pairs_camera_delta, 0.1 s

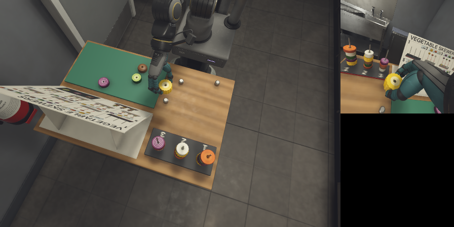R -18 -91 574, 28 55 79, -66 71 -26, 39, tips 12 13 105, 17 64 105, 3 64 105. Base. Camera 690, 1 -34 -94

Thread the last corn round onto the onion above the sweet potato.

position x=-2 y=+53 z=-34 rotation rx=-0.7 ry=+3.1 rz=+7.4 grip=-15 thumb thumb_x=+1 thumb_y=+14 thumb_z=-2 index index_x=+0 index_y=-9 index_z=-2 middle middle_x=+0 middle_y=-5 middle_z=-1 | base forward=+0 left=+0 turn_left=+0.0
